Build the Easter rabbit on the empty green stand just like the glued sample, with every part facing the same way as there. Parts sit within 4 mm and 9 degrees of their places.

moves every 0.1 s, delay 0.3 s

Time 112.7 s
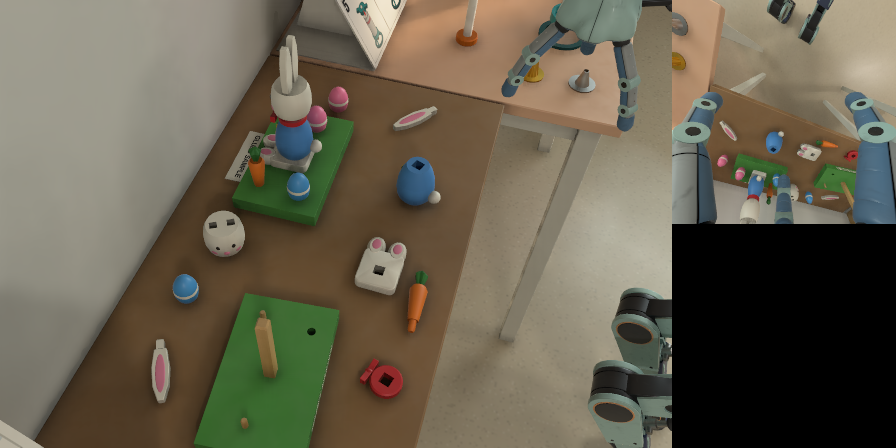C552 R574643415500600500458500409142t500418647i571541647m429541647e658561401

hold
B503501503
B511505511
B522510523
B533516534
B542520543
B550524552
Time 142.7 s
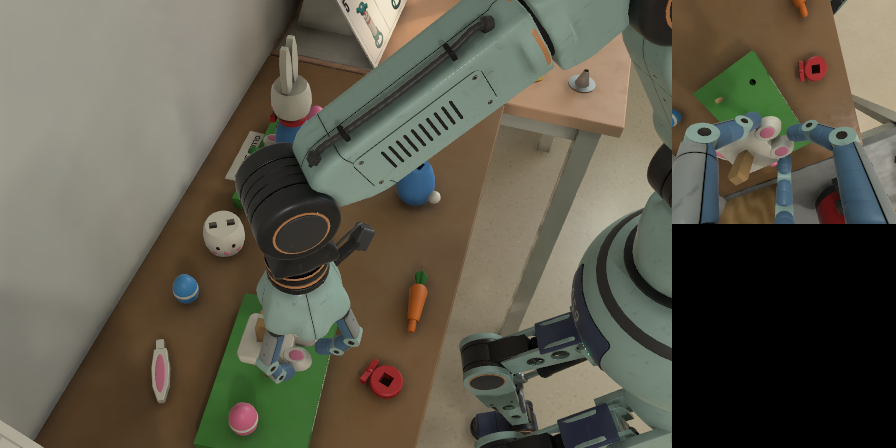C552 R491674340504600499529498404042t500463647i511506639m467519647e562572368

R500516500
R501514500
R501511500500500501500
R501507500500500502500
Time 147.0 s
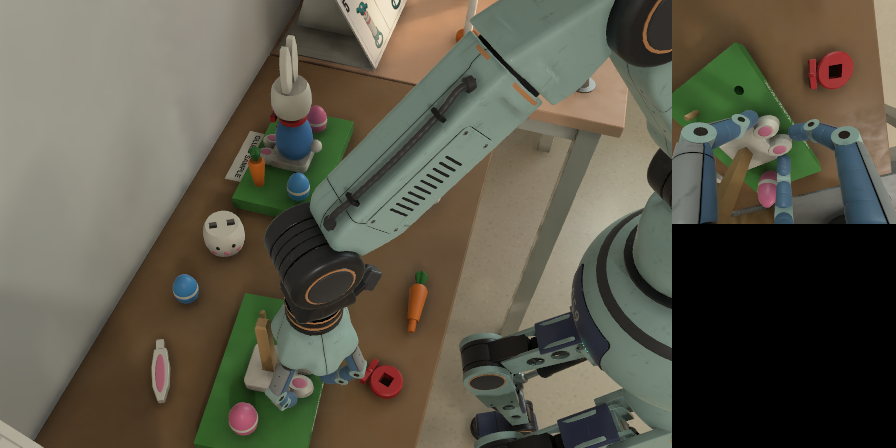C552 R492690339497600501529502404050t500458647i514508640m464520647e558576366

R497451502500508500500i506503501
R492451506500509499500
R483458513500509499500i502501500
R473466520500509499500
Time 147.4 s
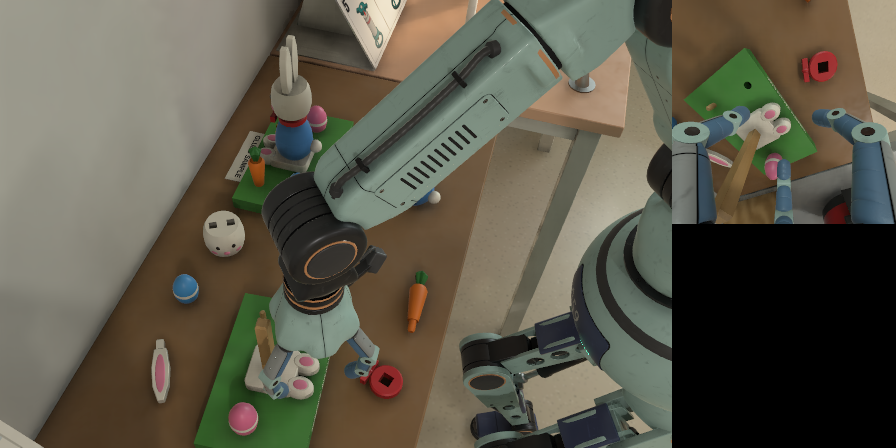C552 R492678339497600501524501403082t500449647i539523646m456525647e564572368

R465477527499509499500
R460487530499509500500
R458495531500509500500
R458499531500509500500
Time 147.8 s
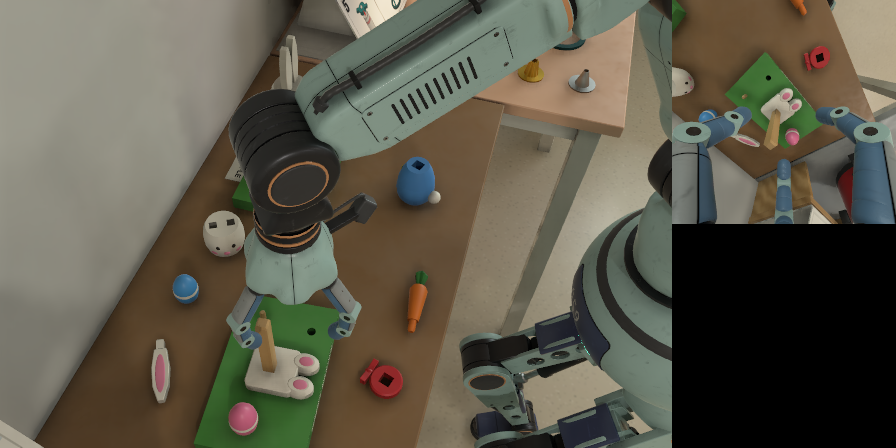C552 R485659345498600501511501401083t500450647i542524647m456525647e565570371

R459503532500509500500
R460508531500510500500
R462516529500510500500
R465525526500509500500
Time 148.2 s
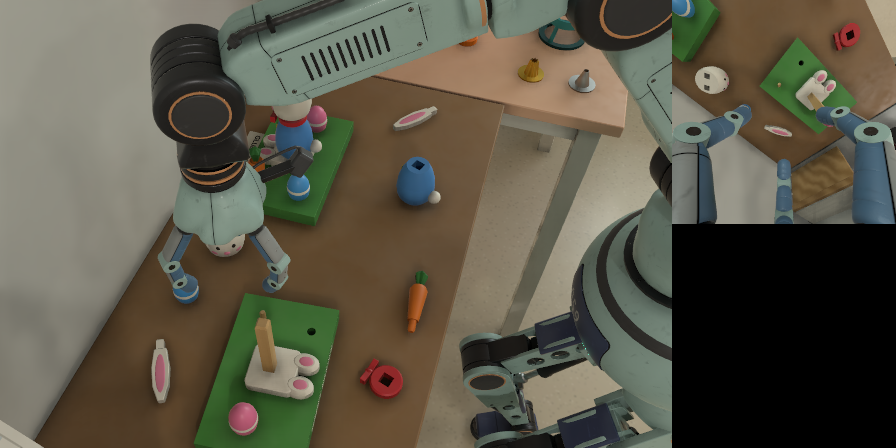C552 R468655358499600500497500400083t500450647i543524647m456525647e553578373

R475536519501509501500
R486544511501509501500
R494544505500508501500
R498538501500507500500
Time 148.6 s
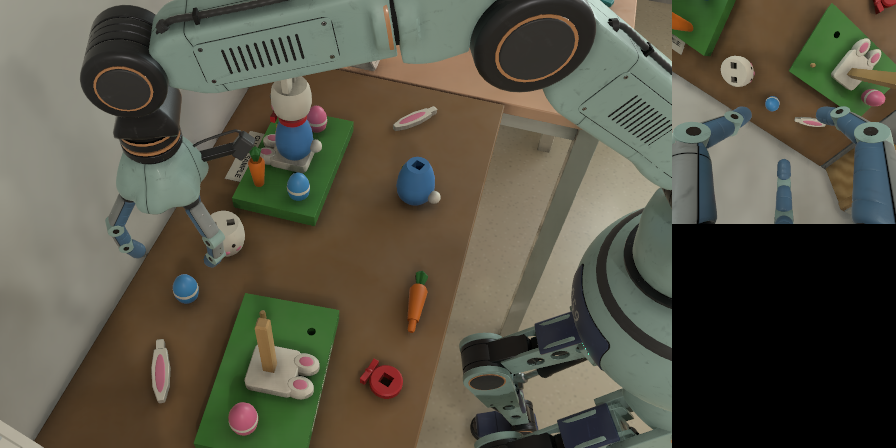C552 R452662371500600499483499402083t500450647i543524647m456525647e538593377

R500526500500504500500
R500516499500502501500
R501507500
R501502500500500500500
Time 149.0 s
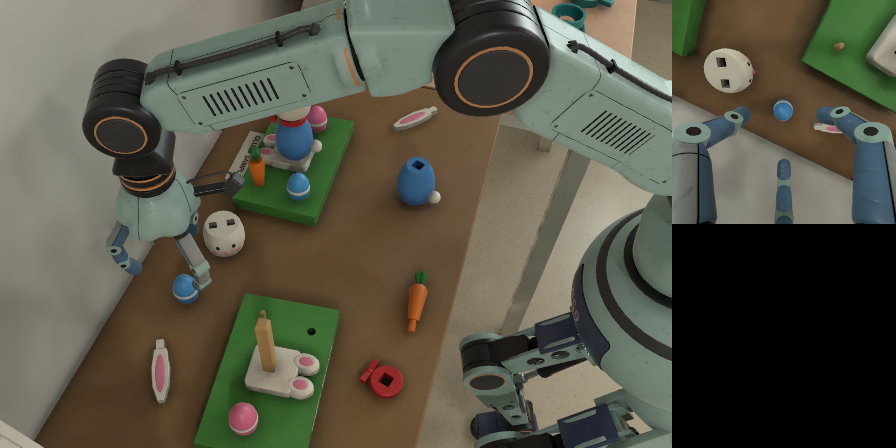C552 R448680374500600500471500404083t500450647i543524647m456525647e533600378

hold
hold
R499508500t500507500i494497500m506497500
R499517501t500512500i489494500m510494500
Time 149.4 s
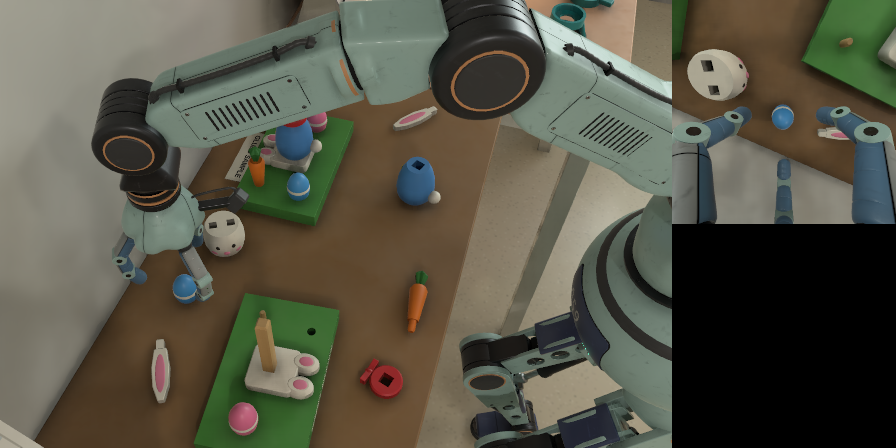C552 R448684374499600500469500405083t500450647i543524647m456525647e533601378

R499523501501500499500t500512500m510494500
R499523501t500512500i490494500m511494500
R500519500t500513500i489494500m511494500
R500511500t500513500i489494500m511493500
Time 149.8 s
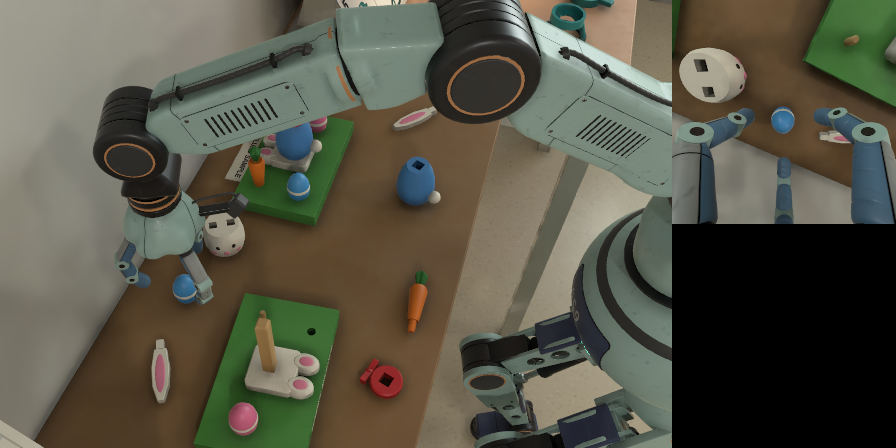C552 R447688374500600500469500405072t500457647i538522647m461523647e532602378

R500505500t500512500i489494500m511493500
R500502500t500506500i495497500m506497500
Rt500504500i495497500m506497500
Rt500504498i496497498m505497498
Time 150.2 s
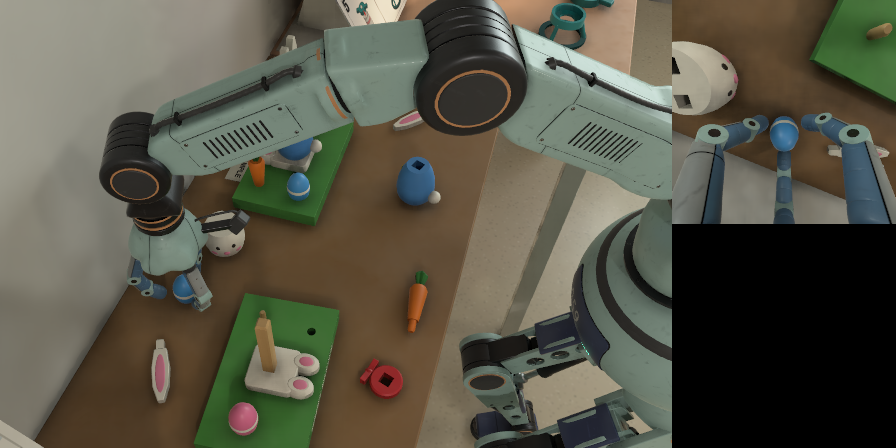C552 R447696374500600501469501405041t500473647i525515647m474515647e530606378

Rt500509496i490494495m511494494
Rt500513494i484491492m517490491
R500499500t500513494i483490491m517490491
R500493500
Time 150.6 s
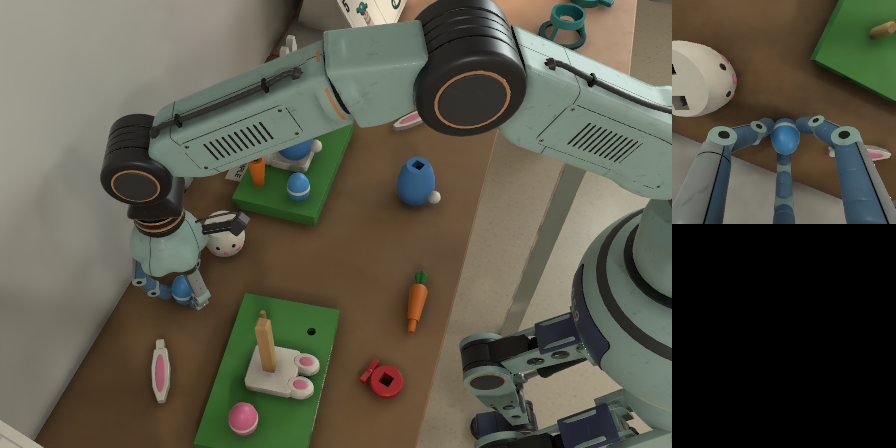C552 R447696374500600501469501405030t500479647i520512647m479512648e529606378

R501486499
R508477496500497500500
R516470493500494500500
R527473488500493500500
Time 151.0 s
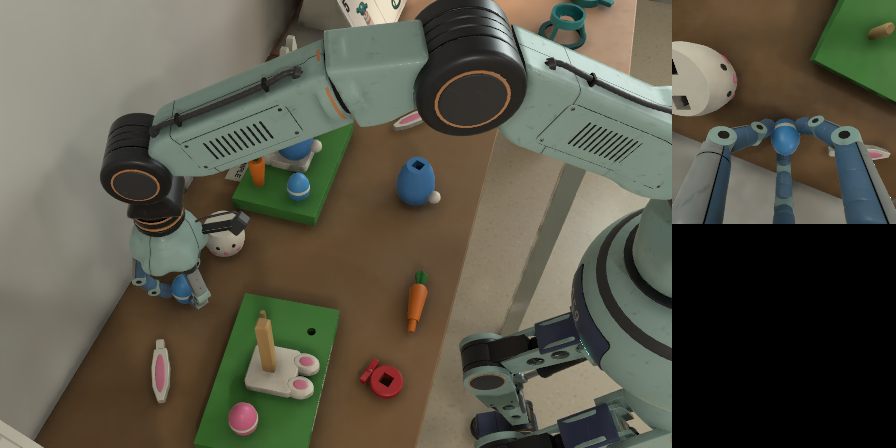C552 R447695374500600501469501405027t500480646i520511646m480511647e530605378

R536480485500492500500
R540485482500491500500
R539489483500492499500
R534497485500493499500
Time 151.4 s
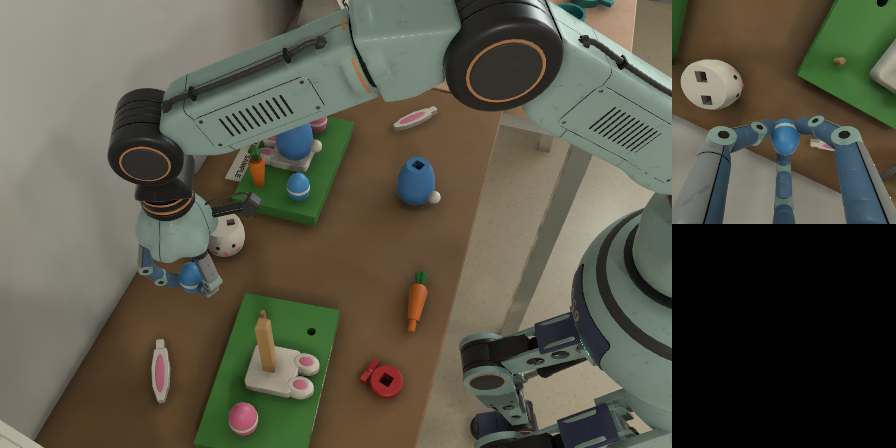C552 R454684371500600501476501403027t500480646i520511646m480511647e537595377

R528504488500494499500
R517509492499496499500
R505510497499498499500
R500507500500499500500
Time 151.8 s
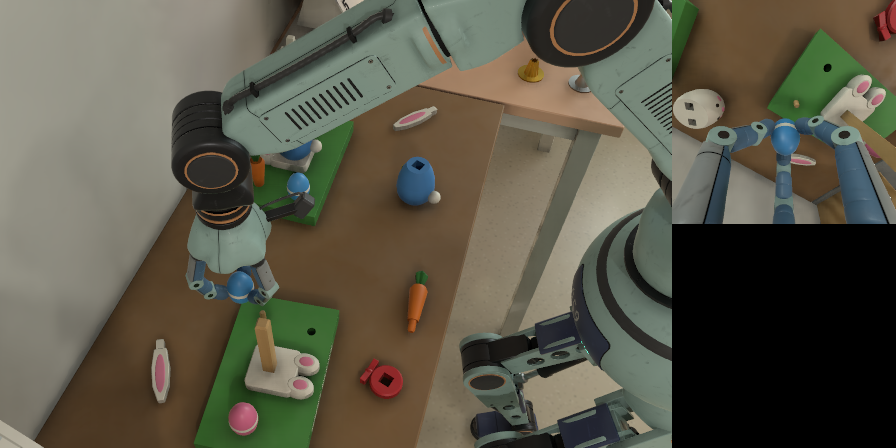C552 R470680364499600501488501401027t500480646i520511646m480511647e549581374

hold
hold
hold
hold
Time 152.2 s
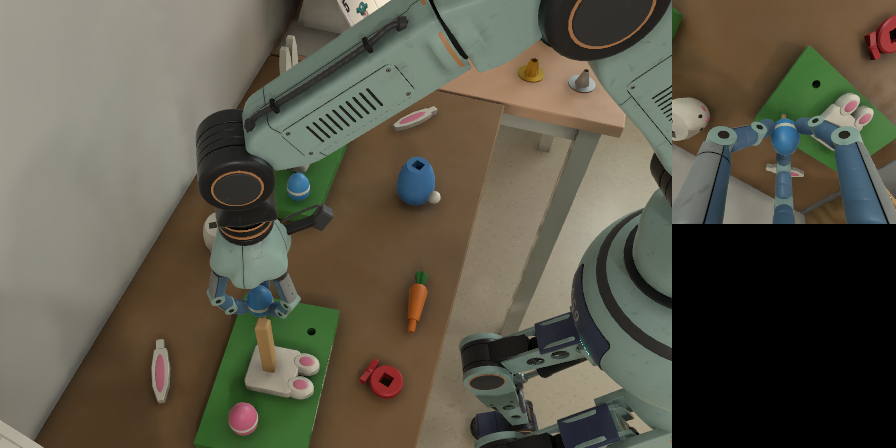C552 R475684362500600500492500400027t500480646i520511646m480511647e551580374

R500502501500502501500
R501504502500503503500
R501505502501503503500
R500505501
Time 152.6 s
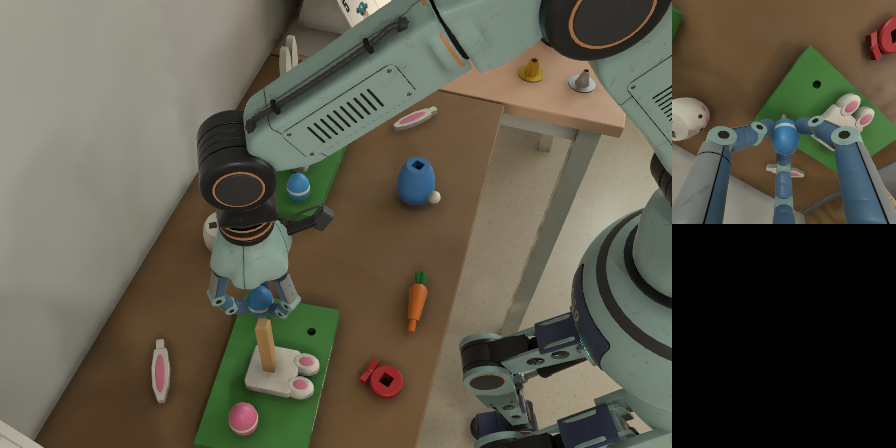C552 R475684362499600500492500400027t500480646i520511646m480511647e551580374

R499505500500500501500
R500505500
R500504500
R500504500
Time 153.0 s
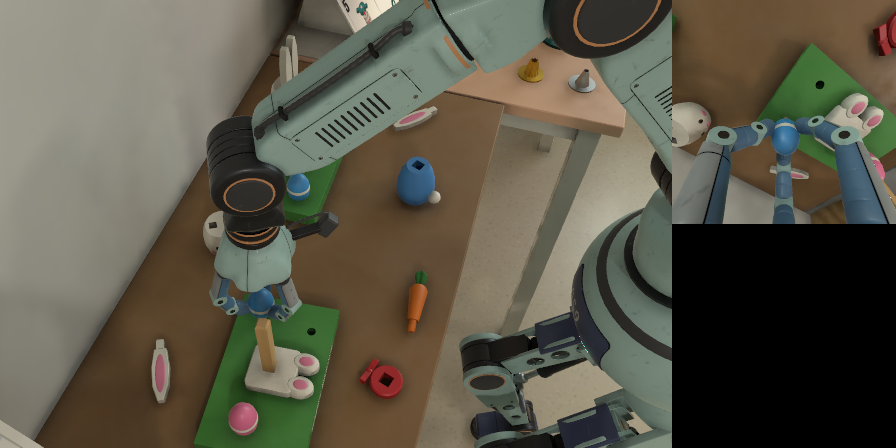C552 R475686363496600501488501401027t500480646i520511646m480511647e551579374

R500505500
R500505500
R500505500
R500505500
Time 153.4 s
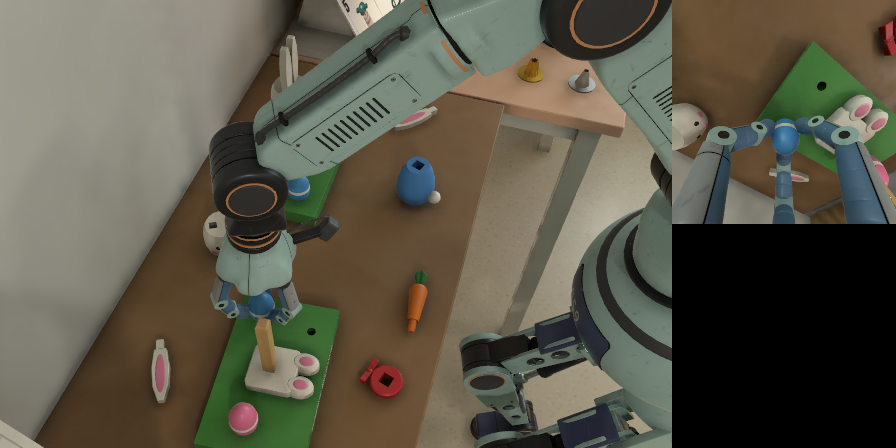C552 R475688363496600501489500401027t500480646i519511646m480511647e551580374

R500504500
hold
hold
R500499500t500510496i487493494m513493494
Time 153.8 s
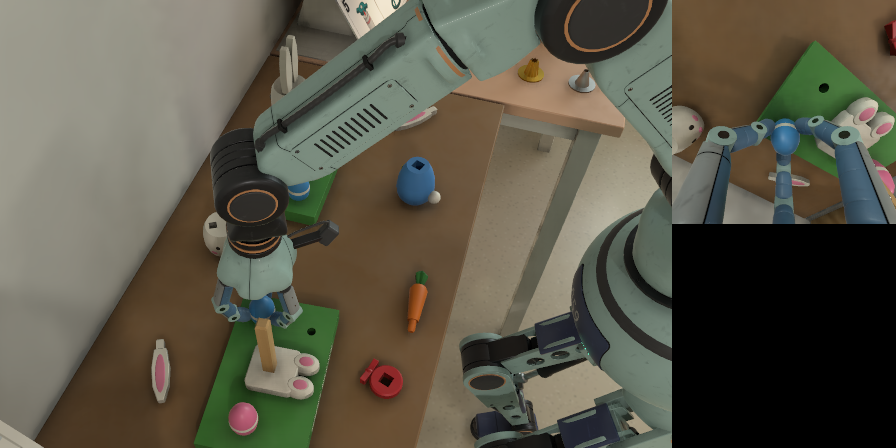C552 R475690363496600501489500401027t500480646i519511646m480511647e550581374

R500498500t500503498i496498498m505498498
Rt500499500i501500500m499500500
R500498500t500497500i503501500m497501500
R500493500t500495500i504502500m496502500
